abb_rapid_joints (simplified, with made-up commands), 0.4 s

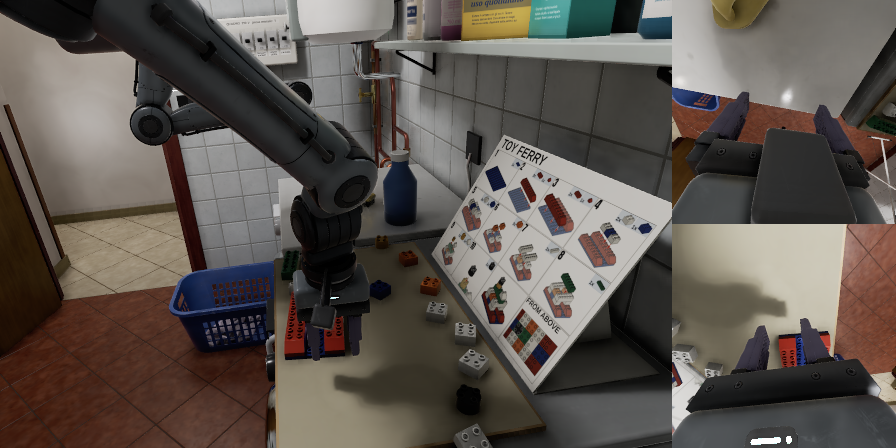R joints 28 77 -78 108 -43 -19 22, 259 -396 71, 0 10 -99, -100 5 1, 45. L joints -24 0 2 124 2 -100 -4, 293 260 137, 0 0 -100, 0 -100 0, 94. Torso joints 642. Base. Camera 205 -878 474, 13 91 -40, 98 -17 -7
T_ROB_R: MoveAbsJ [28.1,76.6,-77.6,108.2,-43.4,-19.4,21.9], v10, fine, tool0;
T_ROB_R: g_MoveTo 45.1;
T_ROB_L: MoveAbsJ [-23.6,-0.4,1.9,123.9,2.4,-100.3,-4.2], v10, fine, tool0;
T_ROB_L: g_MoveTo 94.0;
Set_torso [642.5];
Set_base [0.0,0.0,0.0];

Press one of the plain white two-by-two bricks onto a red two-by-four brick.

T_ROB_R: MoveAbsJ [31.7,75.7,-75.0,92.5,-45.9,-2.8,7.0], v300, fine, tool0;
T_ROB_L: MoveAbsJ [-23.6,-0.3,1.8,123.9,2.4,-100.3,-4.2], v10, fine, tool0;
Set_base [0.0,0.1,0.0];
